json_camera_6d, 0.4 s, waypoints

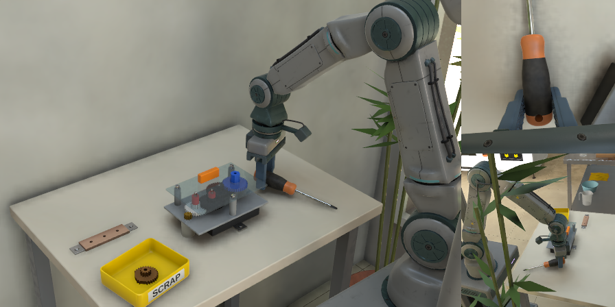R 78 60 1411, -2 88 48, -45 42 -79, 32. Camera 1617, 2 -87 -49
{"arm": {"position": [0.078, 0.060, 1.411], "rotation": [0.892, 0.235, -0.386, -0.451, 0.421, -0.787], "gripper": 0.032}}

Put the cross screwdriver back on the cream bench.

{"arm": {"position": [0.076, 0.070, 1.417], "rotation": [0.892, 0.237, -0.384, -0.451, 0.421, -0.787], "gripper": 0.026}}
